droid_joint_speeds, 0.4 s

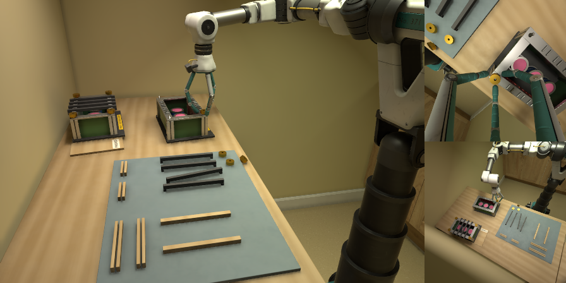R joints 52 89 -59 100 -92 83 -89, 400 -495 108, 0 0 -100, 16 -99 0, 36, tips 0 -24 199, 21 12 199, -21 12 199. Torso joints 424. Base. Camera 683 558 521, -26 -86 -44, -96 28 1

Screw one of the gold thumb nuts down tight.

[-0.06, 0.00, 0.06, 0.00, 0.00, 0.00, -2.22, 0.83, 0.000, 0.008, 0.000, -0.011, -0.007, 0.000, 0.007, -0.005, 0.000, 0.000, 0.000, 0.000, 0.000]
